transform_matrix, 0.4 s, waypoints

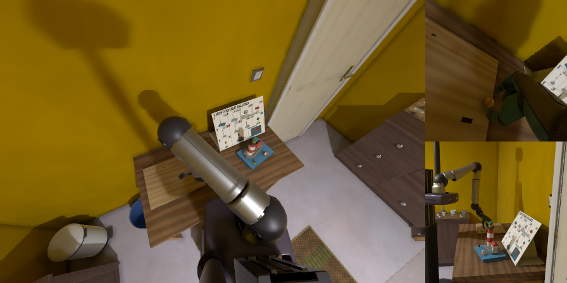R 393 228 862, 0 0 -100, 98 17 0, 24, tips 15 20 124, 15 74 126, 6 43 74, -10 40 66, -21 39 60. Base. Camera 13 152 1752, 56 -3 -83, -5 -100 0
matrix: -0.174 0.985 0.001 0.393 0.985 0.174 -0.003 0.228 -0.003 0.001 -1.000 0.862; gripper: 0.024; thumb: 0.015 0.020 0.124; index: 0.015 0.074 0.126; middle: 0.006 0.043 0.074; ring: -0.010 0.040 0.066; little: -0.021 0.039 0.060
base: 0.000 0.000 0.000

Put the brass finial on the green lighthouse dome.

matrix: -0.172 0.985 0.002 0.393 0.985 0.172 -0.004 0.228 -0.004 0.001 -1.000 0.839; gripper: 0.023; index: 0.015 0.073 0.125; middle: 0.006 0.044 0.074; little: -0.021 0.039 0.059
